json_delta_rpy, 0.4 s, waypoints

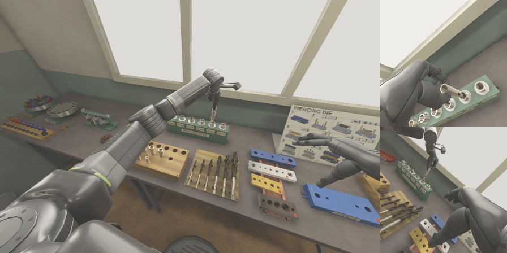R 387 -209 314, 24 29 -93, 81 46 36, 96, tips 15 -12 123, 21 106 124, 4 106 125, -13 107 122, -28 104 102. L 688 123 244, 2 0 -100, -100 -6 -2, 14, tips 15 -31 124, 23 -60 126, 6 -60 125, -10 -42 56, -22 -42 51. Base. Head 21 41. Camera 72 29 626, 70 28 -66, 36 -93 0

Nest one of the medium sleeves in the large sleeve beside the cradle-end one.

{"right": {"position": {"x": -0.2, "y": 0.1, "z": 0.1}, "rotation": {"roll": 0.0, "pitch": -0.1, "yaw": 0.0}}, "left": {"position": {"x": -1.6, "y": -1.0, "z": -6.6}, "rotation": {"roll": -0.1, "pitch": 0.5, "yaw": 0.0}, "grip": 0.00, "thumb": {"thumb_x": 3.0, "thumb_y": -22.5, "thumb_z": -8.0}, "index": {"index_x": -2.0, "index_y": 13.0, "index_z": -5.0}, "middle": {"middle_x": -1.0, "middle_y": 10.0, "middle_z": -5.0}, "ring": {"ring_x": -0.2, "ring_y": -0.3, "ring_z": -0.3}, "little": {"little_x": 0.4, "little_y": 0.0, "little_z": 0.0}}, "base": {"forward": 0.0, "left": 0.1, "turn_left": 0.0}, "head": {"pan": 0.1, "tilt": 0.0}}
